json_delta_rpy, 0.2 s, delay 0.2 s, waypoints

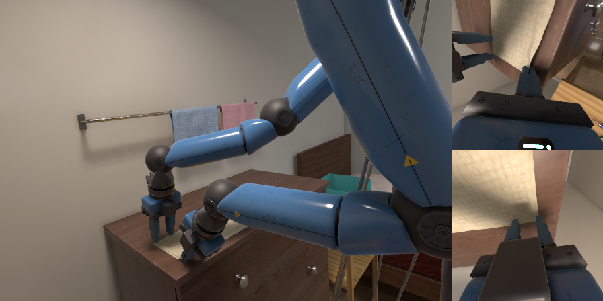R 523 223 220, 22 0 -98, 0 100 0, 36. L 386 235 211, 64 0 -77, -77 0 -64, 2. Base. Camera -98 546 558, 71 -69 -18, -71 -70 -10

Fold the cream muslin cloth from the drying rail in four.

{"right": {"position": {"x": 1.4, "y": -1.4, "z": -10.0}, "rotation": {"roll": -0.1, "pitch": -0.5, "yaw": -0.3}}, "left": {"position": {"x": 0.4, "y": -0.1, "z": 0.2}, "rotation": {"roll": 0.0, "pitch": 0.1, "yaw": 0.0}, "grip": 0.00}, "base": {"forward": 0.2, "left": 0.1, "turn_left": 0.0}}
